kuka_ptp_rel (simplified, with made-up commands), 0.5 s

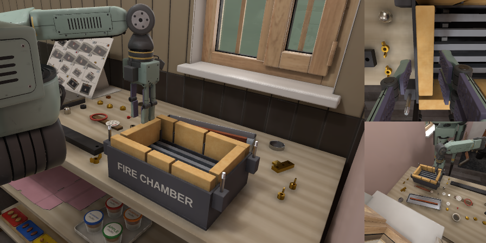R joints -78 105 72 123 67 96 -48, 589 84 163, 0 0 -100, -1 -100 0, 37. Torso joints 612. Base. Camera 57 -407 463, 76 51 -41, 57 -82 6

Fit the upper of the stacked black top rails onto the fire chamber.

PTP_REL {A1 -8.99, A2 -1.22, A3 -1.91, A4 -4.69, A5 0.60, A6 4.16, A7 36.66}
GRIP(61.7)
SET_torso({t1 1.4})
